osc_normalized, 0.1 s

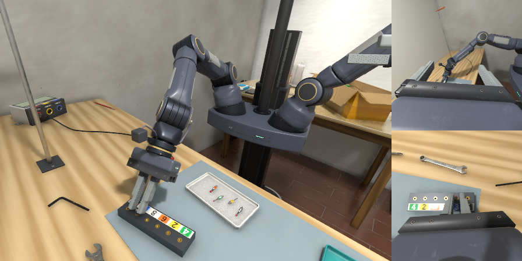R 775 -42 44, 64 7 -77, 12 -99 0, 14. L 456 280 389, 27 -96 -7, -92 -23 -32, 110. Camera 994 225 405, -77 -46 -45, -54 84 7

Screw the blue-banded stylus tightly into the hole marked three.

[0.001, 0.000, -0.001, 0.001, -0.005, 0.219, 0.74, 0.000, 0.000, 0.000, 0.000, 0.000, 0.000, -1.00]
